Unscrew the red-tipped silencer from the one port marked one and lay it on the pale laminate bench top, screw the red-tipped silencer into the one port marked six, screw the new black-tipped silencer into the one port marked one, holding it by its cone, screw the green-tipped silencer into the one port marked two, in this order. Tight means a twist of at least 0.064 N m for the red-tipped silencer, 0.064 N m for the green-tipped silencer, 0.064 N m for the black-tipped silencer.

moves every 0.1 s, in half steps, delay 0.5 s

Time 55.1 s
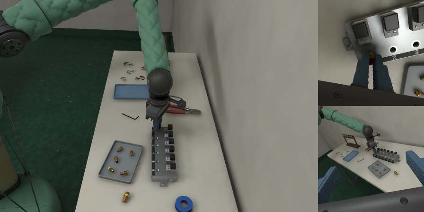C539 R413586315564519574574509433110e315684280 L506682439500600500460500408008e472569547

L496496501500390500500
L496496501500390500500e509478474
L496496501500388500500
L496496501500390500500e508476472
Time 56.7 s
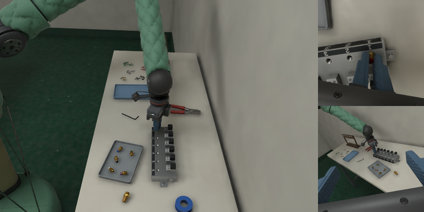C539 R413586315564519574574509433110e315684280 L506682439500600500527500596008e472548533

L498490500502398500500e500460434
L498492500500436500500e503480456
L498494502500476500500
L498496502500496500500
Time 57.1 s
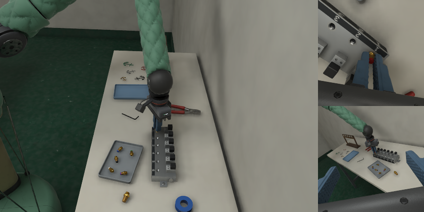C539 R413586315564519574574509433110e315684280 L506682439500600499445500584008e471539524

hold
hold
hold
L496496499
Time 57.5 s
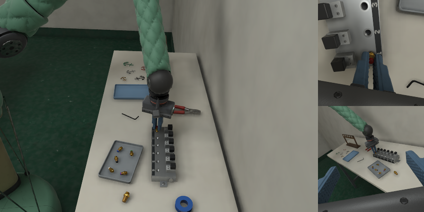C539 R413586314564519574574509433110e315684280 L506681439500600500405500530008e469530514

L496496499
L498496498
hold
hold
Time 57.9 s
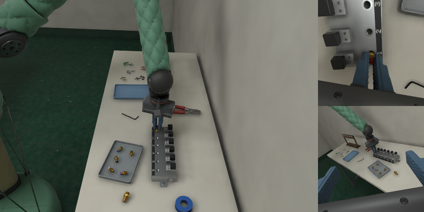C539 R413586315564519574574509433110e315684280 L507681439500600500404500528008e469530514

hold
L492486500500506500500
L485476499500514498500
L473478500499530496500
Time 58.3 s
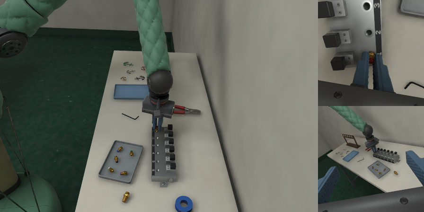C539 R413586315564519574574509433110e315684280 L506681439500600500404500528008e469530513

L461488498499542496500
L454502496500548498500e508508498
L450516496502550500500e517516492
L452528496502548502500e525528491
L456536497501544504500e530536489
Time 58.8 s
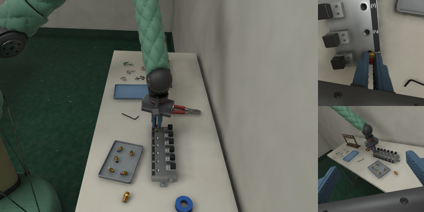C539 R413586315564519574574509433110e315684280 L505679439500600500406500533008e468529515

L469532499501528504500
L482524500500512502500
L490516500
L496510499
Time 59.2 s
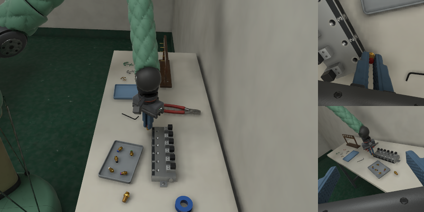C539 R413586315564519574574509433110e315684280 L496680438502600500423502563008e467529517

hold
L498500500
hold
hold
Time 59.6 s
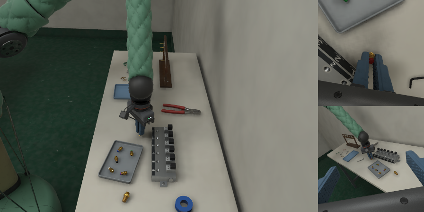C539 R413586315564519574574509433110e315684280 L490687437500600500439499579008e471534515

L498498500
hold
hold
hold
L498496500
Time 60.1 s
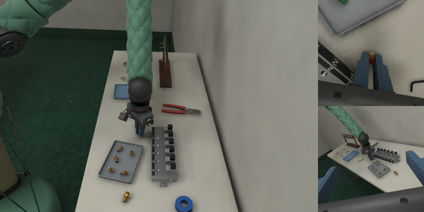C539 R413586315564519574574509433110e315684280 L490689437500600500439500579008e472534514

hold
hold
L496496501
L496496501500500500515
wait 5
L498490500
L498482500500502498500
